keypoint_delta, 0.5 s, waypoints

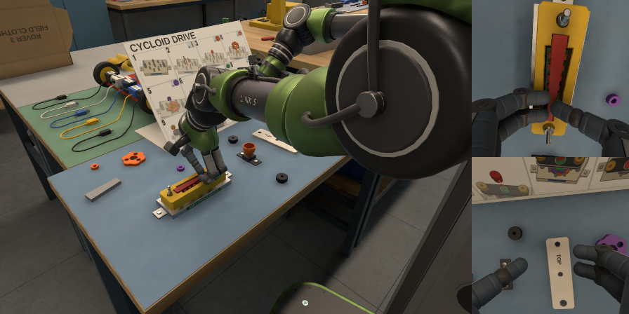R 67 361 764, -21 97 13, 68 5 73, 52, tips 0 -35 132, 12 34 133, -12 34 133. L -73 413 525, 1 100 2, -71 0 71, 0, tips 0 9 129, 12 -9 130, -12 -8 131. Base. Camera 449, 0 56 83, 100 0 0

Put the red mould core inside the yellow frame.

R526529481536510477542503484t500500500i500500500m500500500 L501488500490501508507501491t500508500i500493500m500492500 B500500500
